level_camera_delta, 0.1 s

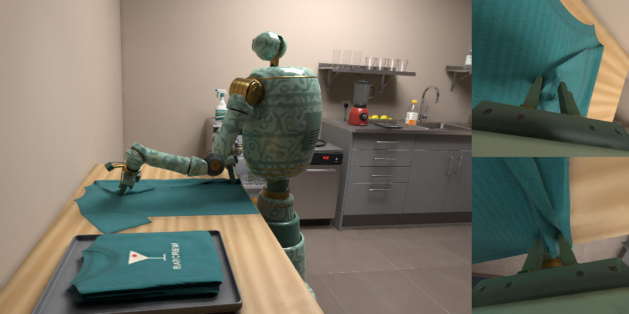R 11 494 1570, 28 96 5, -19 0 98, 28. L -439 491 1346, -43 81 39, -17 -50 85, 30. Base. Camera 523, 1 24 97, 100 -5 0

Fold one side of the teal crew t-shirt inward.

R502500495500500500503 L502497488500500500503 B500500500
